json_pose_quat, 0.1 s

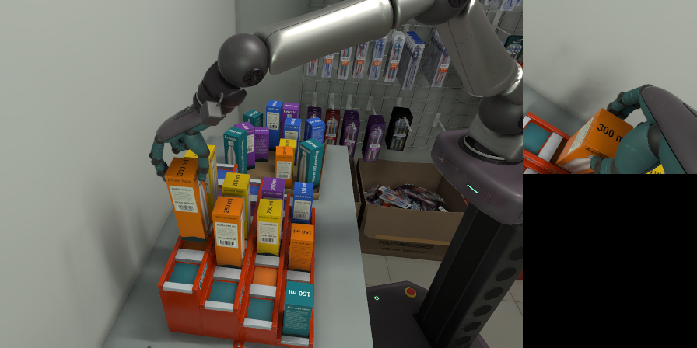R 770 60 345, -1 -1 -100, 95 -31 0, 47, tips 15 15 124, 23 77 126, 6 77 126, -10 43 56, -22 42 51. Base. Camera 731 596 721, -16 -80 -59, -98 18 1
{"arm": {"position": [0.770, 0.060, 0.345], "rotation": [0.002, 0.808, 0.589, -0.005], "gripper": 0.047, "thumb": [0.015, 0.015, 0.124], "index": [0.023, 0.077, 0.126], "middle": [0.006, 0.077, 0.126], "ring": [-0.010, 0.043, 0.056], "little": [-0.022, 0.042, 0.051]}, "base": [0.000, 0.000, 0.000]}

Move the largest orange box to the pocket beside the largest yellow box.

{"arm": {"position": [0.770, 0.059, 0.341], "rotation": [0.002, 0.808, 0.588, -0.004], "gripper": 0.032, "thumb": [0.016, 0.035, 0.121], "index": [0.023, 0.067, 0.124], "middle": [0.006, 0.067, 0.123]}}
